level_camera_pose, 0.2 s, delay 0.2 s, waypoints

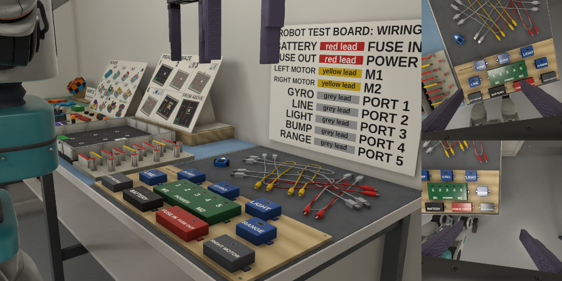R 39 17 559, 0 100 0, 51 0 -86, 128. L -48 35 896, 0 100 0, 51 0 -86, 128. Base. Camera 364, 0 25 97, 100 0 0
R510504390500600500551500414128 L488509474500600500551500414128 B500500500

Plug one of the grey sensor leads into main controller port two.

R509504389500600500551500414128 L488508474500600500551500414128 B540500500
